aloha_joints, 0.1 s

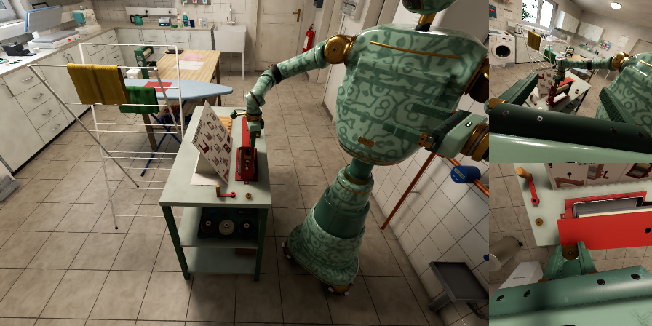R joints 10 62 -20 110 96 -111 -77, 349 -405 234, 1 0 -100, -65 -76 0, 25. L joints 58 40 -38 92 -66 87 -79, 438 103 593, -21 -98 -7, -98 20 9, 110. Torso joints 540. Base. Camera 1022 149 834, -58 -51 -64, -68 74 2
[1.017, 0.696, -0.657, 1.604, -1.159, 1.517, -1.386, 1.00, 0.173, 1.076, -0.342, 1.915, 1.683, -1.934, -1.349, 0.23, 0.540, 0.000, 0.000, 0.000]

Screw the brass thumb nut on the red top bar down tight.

[1.018, 0.694, -0.658, 1.604, -1.160, 1.516, -1.385, 1.00, 0.191, 1.095, -0.376, 1.909, 1.679, -1.902, -0.874, 0.00, 0.540, 0.000, 0.000, 0.000]
